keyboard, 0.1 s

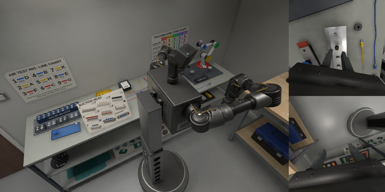R 574 992 842, 0 100 0, -95 0 -31, 71. L 328 1154 1468, 0 100 0, -4 0 -100, 28. Base. Camera 1248, -5 69 72, 100 7 0

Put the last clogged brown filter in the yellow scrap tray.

L> f9
